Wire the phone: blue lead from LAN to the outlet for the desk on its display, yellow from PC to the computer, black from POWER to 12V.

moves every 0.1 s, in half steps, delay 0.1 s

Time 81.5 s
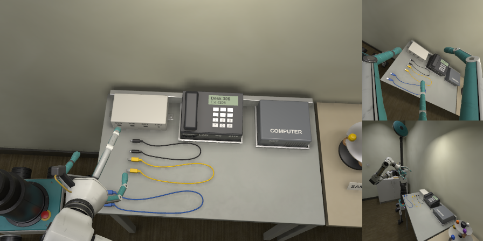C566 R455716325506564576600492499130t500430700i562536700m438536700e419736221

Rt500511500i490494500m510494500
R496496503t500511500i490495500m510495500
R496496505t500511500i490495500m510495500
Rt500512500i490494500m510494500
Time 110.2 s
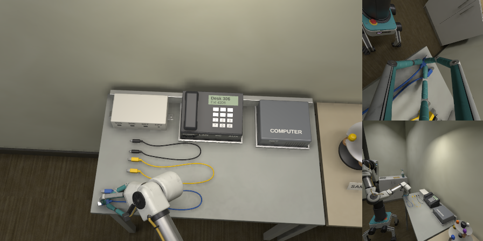C566 R440808314432573500464467587011t500493698i512506696m492514699e517752226

hold
hold
R498490499
R500482500502502501500
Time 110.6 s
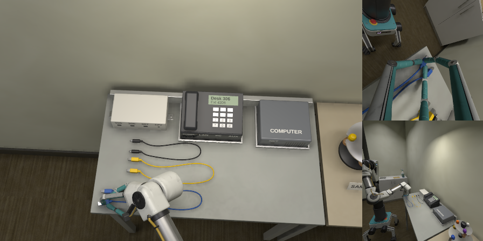C566 R440808314432573500464467587010t500493698i510505698m492513699e517752226

R504466495502512501500
R512456493504524502500
R528450493503536504500e528486432
R543452498505544504500e529484421
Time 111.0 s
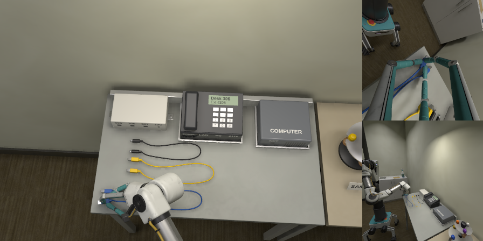C566 R441804314432573504469466589010t500493698i510505698m492513699e519751223

R557458505505548504500
R565466509505550504500
R569472513505552504500
R573478515505552504500
